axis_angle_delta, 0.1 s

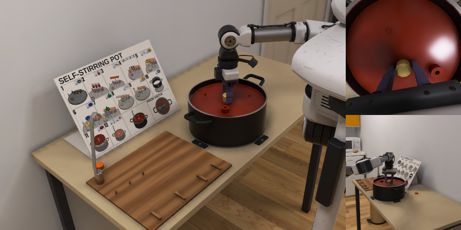R 645 -42 125, 0 0 -100, -85 52 0, 43. Base. Camera -193 831 835, 67 -50 -54, -63 -78 -6

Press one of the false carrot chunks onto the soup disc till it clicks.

position: 0.0 0.0 0.7; gripper: 4.9
base: 0.0 0.0 0.0
